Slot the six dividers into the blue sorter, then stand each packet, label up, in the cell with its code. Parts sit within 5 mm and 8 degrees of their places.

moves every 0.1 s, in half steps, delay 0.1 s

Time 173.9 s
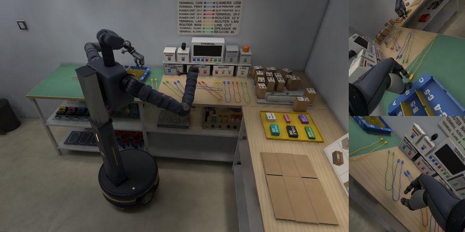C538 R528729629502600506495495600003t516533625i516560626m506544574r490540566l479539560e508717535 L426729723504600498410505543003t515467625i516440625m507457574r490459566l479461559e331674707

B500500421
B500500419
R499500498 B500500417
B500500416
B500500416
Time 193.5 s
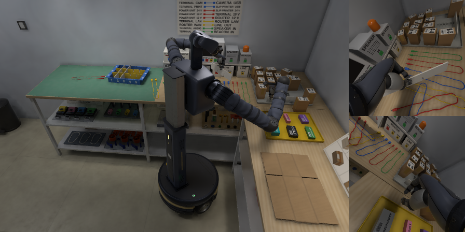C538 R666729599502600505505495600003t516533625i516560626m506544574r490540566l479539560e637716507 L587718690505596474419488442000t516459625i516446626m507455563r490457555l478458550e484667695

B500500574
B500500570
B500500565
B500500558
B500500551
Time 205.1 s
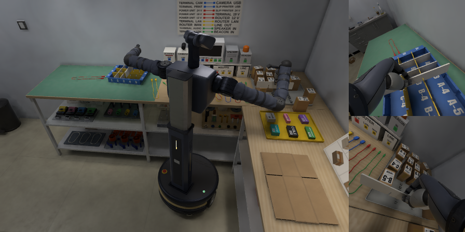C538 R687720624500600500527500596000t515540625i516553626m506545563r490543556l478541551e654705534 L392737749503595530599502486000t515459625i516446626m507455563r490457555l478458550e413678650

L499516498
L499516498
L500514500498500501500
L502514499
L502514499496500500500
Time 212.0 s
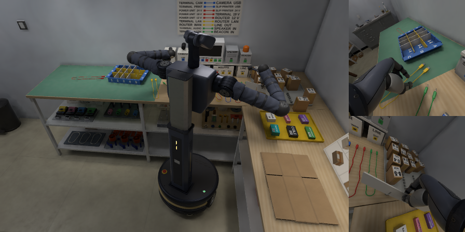C538 R659719612505600504564493576000t515541625i516554626m506545563r490543556l478541551e651699516 L464729705501597525599502488003t515467625i516440625m506456574r490460566l479461560e417676656

B500500526
B500500532
R498500501 L497500499 B500500537
B500500541
B500500546
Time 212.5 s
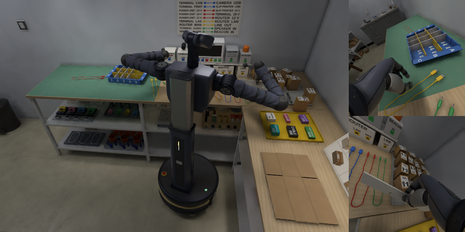C538 R651719629505600505555493583000t515541625i516554626m506545563r490543556l478541551e655699532 L446729697498597525600502500003t515467625i516440625m506456574r490460566l479461560e406676643

B500500552
B500500557
R498498501 L499500498500498500500 B500500561
B500500564
B500500568
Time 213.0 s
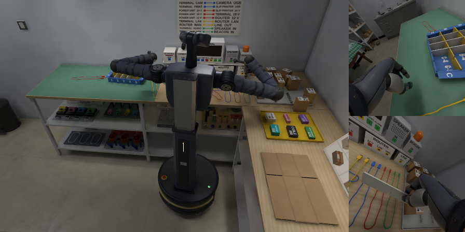C538 R633719655504600506536493593000t515541625i516554626m506545563r490543556l478541551e658699562 L419729678493597524598502522003t515467625i516440625m506456574r490460566l479461560e391676617

R500500500 B500500572
B500500575
B500500578
L499500498 B500500581
B500500583
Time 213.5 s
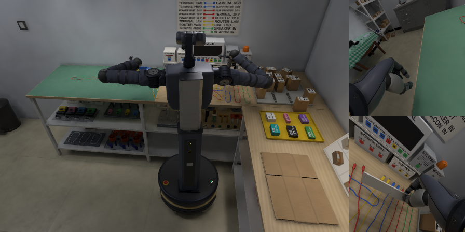C538 R602719683502600506508493599000t515541625i516554626m506545563r490543556l478541551e652699600 L390729646486597521588502548003t515467625i516440625m506456574r490460566l479461560e380676579

B500500585
B500500586
B500500587
B500500588
R500500500 B500500589
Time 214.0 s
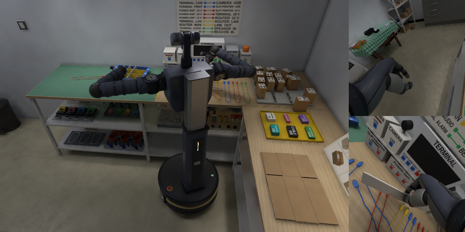C538 R559719703500600507477494597000t515541625i516554626m506545563r490543556l478541551e632699640 L369729600480597516568502573003t515467625i516440625m506456574r490460566l479461560e381676534

B500500588
B500500587
B500500587
B500500586
B500500584
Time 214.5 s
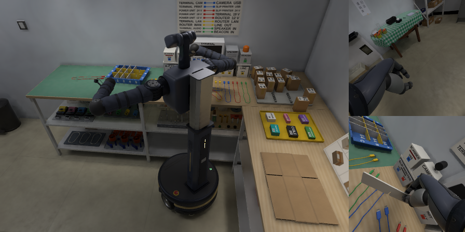C538 R511719708498600506447494585000t515541625i516554626m506545563r490543556l478541551e601699671 L364729550476597509541502591003t515467625i516440625m506456574r490460566l479461560e396676491

B500500582
B500500579
B500500576
B500500573
B500500570
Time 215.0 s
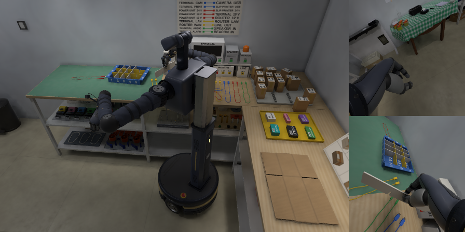C538 R469719699496600506425494566000t515541625i516554626m506545563r490543556l478541551e565699690 L373729506475597502514502599003t515467625i516440625m506456574r490460566l479461560e421676459

B500500566
B500500562
B500500558
B500500554
L498500501 B500500549
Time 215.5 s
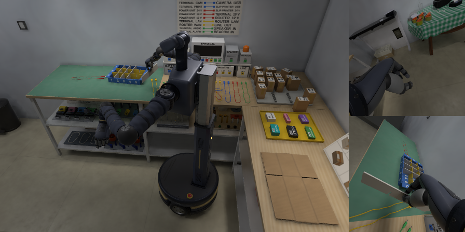C538 R439719684495600505412493547000t515541625i516554626m506545563r490543556l478541551e535699697 L389729474475597496491502600003t515467625i516440625m506456574r490460566l479461560e446676439

B500500543
R503500501 B500500538
L501498502 B500500533
B500500527
R501498502 B500500521
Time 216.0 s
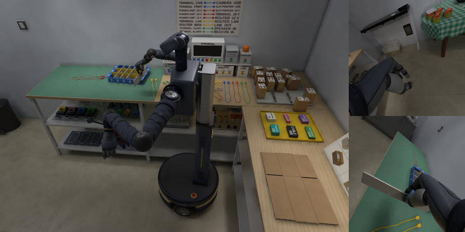C538 R423719672494600504407493535000t515541625i516554626m506545563r490543556l478541551e517699697 L401729457476597492478502597003t515467625i516440625m506456574r490460566l479461560e463676430

L498500501 B500500516
L498500504500502500500 B500500510
R501500502 L499500503 B500500504
hold
hold
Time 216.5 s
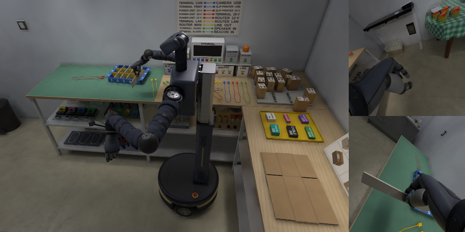C538 R420719669494600504405493532000t515541625i516554626m506545563r490543556l478541551e512698697 L404729454476597492475502597003t515467625i516440625m506456574r490460566l479461560e467676428

hold
R497502514
R494504532
R492506556
R488508577500502500500
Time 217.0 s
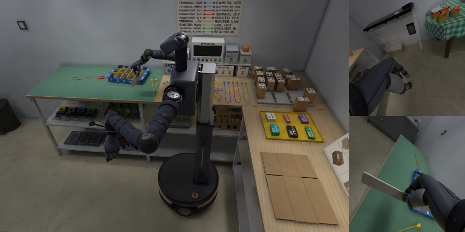C538 R418720676494600504405494532000t515541625i516554626m506545563r490543556l478541551e515696698 L404729454476597492475502597003t515467625i516440625m506456574r490460566l479461560e467676428

R486512593
R484512596
R485512598
R485512598501502502500
R484512596
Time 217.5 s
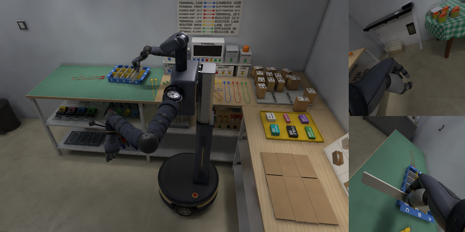C538 R415723701495600503406494533000t515541625i516554626m506545563r490543556l478541551e519692699 L404729454476597492475502597003t515467625i516440625m506456574r490460566l479461560e467676428

R484512596500502500500
R484514596
R484518596
R484524594
R482528590501502502500
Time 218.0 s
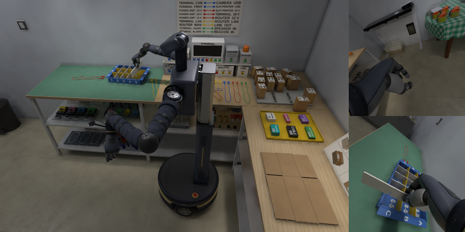C538 R410728727495600503406494534000t515541625i516554626m506545563r490543556l478541551e511699697 L404729454476597492475502597003t515467625i516440625m506456574r490460566l479461560e467676428

R483532588
R485532579502502499500
R490526560502502499500
R493516539
R500506519
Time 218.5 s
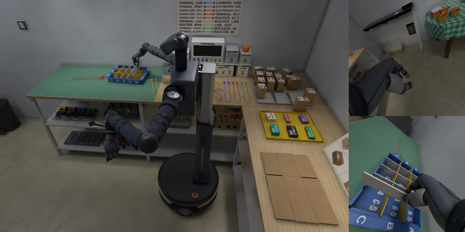C538 R407735745495600503407495535000t515541625i516554626m506545563r490543556l478541551e498703695 L404729454476597492475502597003t515467625i516440625m506456574r490460566l479461560e467676428

R501500506
hold
hold
hold
R500500500503500501500
R500502500
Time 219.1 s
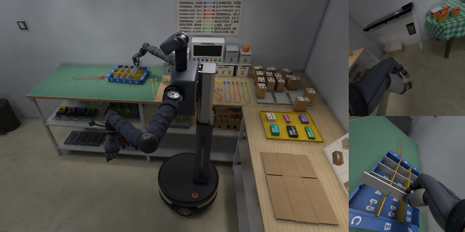C538 R407735746495600503407494535000t515541625i516554626m506545563r490543556l478541551e498703695 L404729454476597492475502597003t515467625i516440625m506456574r490460566l479461560e467676428

R502504499504498502500
R501506497504496502500
R501506497505496501500
R501508497507496503500
R502510499
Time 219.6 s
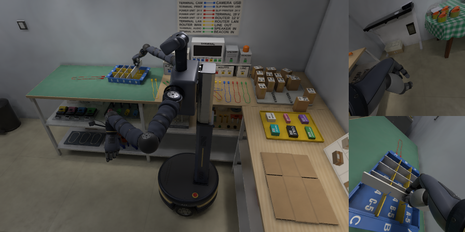C538 R407737745493599508406491533000t515541625i516554626m506545563r490543556l478541551e501704695 L404729454476597492475502597003t515467625i516440625m506456574r490460566l479461560e467676428

R502512499504498502500
R499514498
R499518498
R500518500
R500516500
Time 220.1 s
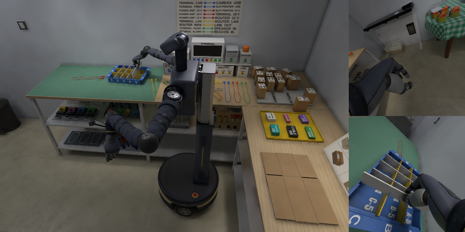C538 R407741745492599510406489531000t515541625i516554626m506545563r490543556l478541551e502706694 L404729454476597492475502597003t515467625i516440625m506456574r490460566l479461560e467676428

R500514500498500501500
R502514499497500499500
R500514500496500500500
R501516502
R501518502497500502500t500508497i502489496
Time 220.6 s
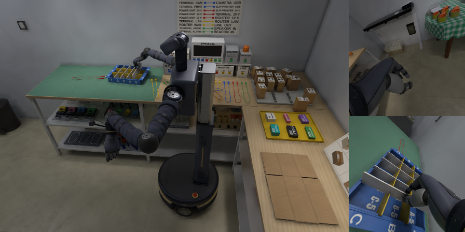C538 R407745745491599507406489531000t515541625i516554626m506545563r490543556l478541551e501707694 L404729454476597492475502597003t515467625i516440625m506456574r490460566l479461560e467676428

R501518502496500500500
R501514502
R501510502
hold
hold
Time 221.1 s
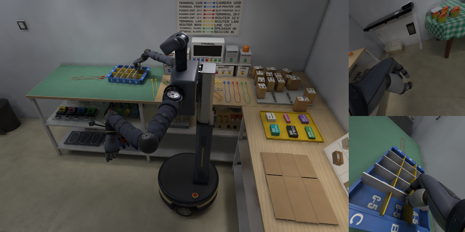C538 R407748746491599505406490532000t515540625i516553626m506545563r490543556l478541551e501708693 L404729454476597492475502597003t515467625i516440625m506456574r490460566l479461560e467676428

R500500500
hold
hold
R500502500
R500508500
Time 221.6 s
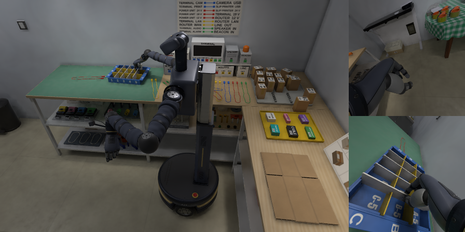C538 R407749746491599505406490532000t515540625i516553626m506545563r490543556l478541551e500708693 L404729454476597492475502597003t515467625i516440625m506456574r490460566l479461560e467676428

R500514500
R500518500
R500518500
R500516500
R502510499
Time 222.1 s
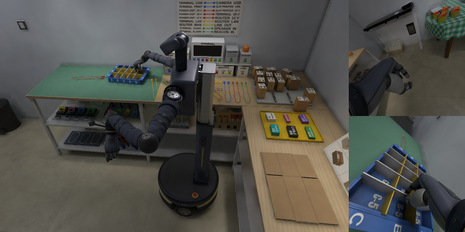C538 R407753746491599505406490532000t515540625i516553626m506545563r490543556l478541551e500710692 L404729454476597492475502597003t515467625i516440625m506456574r490460566l479461560e467676428

R502506499
Rt501510497
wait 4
Lt500505501i500493502m500501505
Lt499518502i499478503m499497521
Lt500534501i504466501m497475542
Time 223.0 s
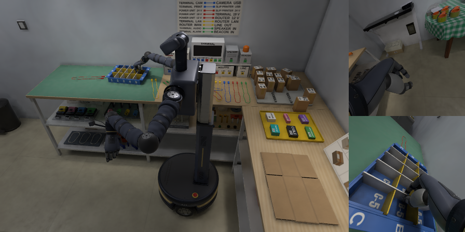C538 R407754746491599505406490532000t515541625i516554626m506545563r490543556l478541551e500710692 L404729454476597492475502597008t515469625i515435627m506457577r490460566l479461560e467676428

Lt500538498i507466498m497447544
Lt501528496i507476496m500443527
Li505488497m503466508
Lm503484500
hold
